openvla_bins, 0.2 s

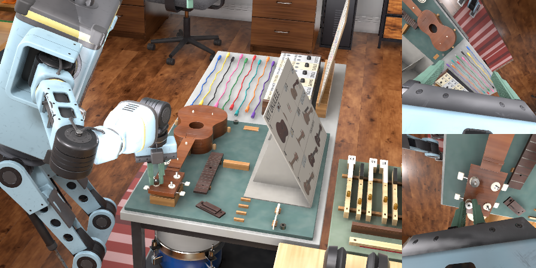R -124 125 1791, -1 87 49, 98 -10 18, 16. L -59 -443 2127, -1 87 49, -39 -46 80, 110. Base. Camera 1878, 1 -87 -49

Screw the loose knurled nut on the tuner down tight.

128 129 129 128 190 164 0 128 128 128 128 128 128 255 128 128 128
